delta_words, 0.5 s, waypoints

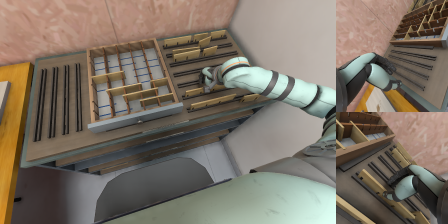R 165 498 379, -1 100 0, -28 0 96, 20, tips 12 23 105, 18 55 106, 3 56 105. L -469 360 159, 0 100 0, -16 0 -99, 25, tips 13 -20 104, 18 -58 105, 3 -58 105. Base. Camera 587, 3 89 45, 100 -4 0

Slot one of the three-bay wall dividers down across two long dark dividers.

R down 22 near 1 close 17t500509500i500489500m500492500 L right 0 cw 1 open 1t500500500i500500500m500500500 B500500500
